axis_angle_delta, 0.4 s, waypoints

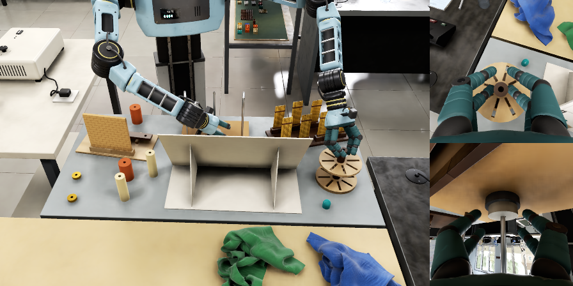R 370 69 860, -50 48 -72, -70 -72 0, 66, tips 19 -40 131, 19 42 132, -19 38 131, -19 -38 131. L 657 412 932, 64 6 -77, 8 -100 0, 16, tips 19 17 131, 19 -15 131, -19 -19 131, -19 17 131. Base. Camera 1461 -152 1754, -74 15 -65, 20 98 -1

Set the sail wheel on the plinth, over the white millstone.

right position: 0.0 0.0 0.1; gripper: 6.4; thumb: 0.0 0.0 0.0; index: 0.0 -0.2 0.0; middle: 0.0 0.1 0.0; ring: 0.0 -0.2 0.0
left position: 0.0 0.0 0.0; gripper: 0.3; thumb: 0.0 -0.6 0.0; index: 0.0 0.8 0.0; middle: 0.0 -0.1 0.0; ring: 0.0 0.1 -0.1
base: 0.0 0.0 0.0
